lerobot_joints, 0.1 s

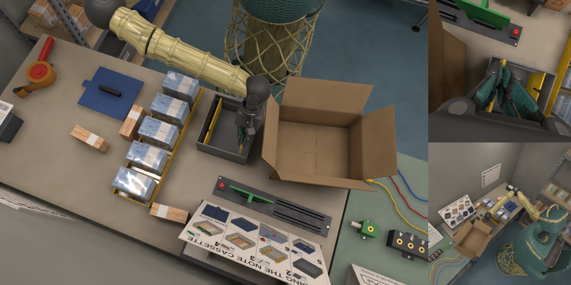R joints 93 22 75 113 69 76 93, 664 92 175, 31 2 -95, 4 -100 -1, 4. Torso joints 794. Base. Camera 1053 153 1207, -31 -14 -94, -37 93 -2
{"j1.pos": 93.4, "j2.pos": 21.6, "j3.pos": 75.0, "j4.pos": 112.9, "j5.pos": 69.0, "j6.pos": 75.8, "j7.pos": 93.4, "grip.pos": 4, "t1.pos": 793.9, "forward.pos": 0.0, "left.pos": 0.0, "turn_left.pos": 0.0}

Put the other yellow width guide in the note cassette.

{"j1.pos": 91.7, "j2.pos": 21.3, "j3.pos": 74.8, "j4.pos": 111.2, "j5.pos": 69.4, "j6.pos": 75.3, "j7.pos": 92.0, "grip.pos": 0, "t1.pos": 794.8, "forward.pos": 0.1, "left.pos": 0.0, "turn_left.pos": 0.0}
